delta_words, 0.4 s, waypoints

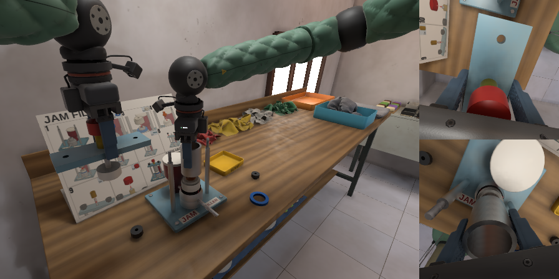R -46 277 487, 0 100 0, 12 0 99, 56. L -195 180 356, 0 100 0, 66 0 -75, 58. Base. Camera 443, 1 42 91, 100 -2 0

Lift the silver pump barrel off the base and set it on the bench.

R right 50 up 10 near 30 tipaway 0 close 10 L up 1 tipaway 0 close 10 B500500499
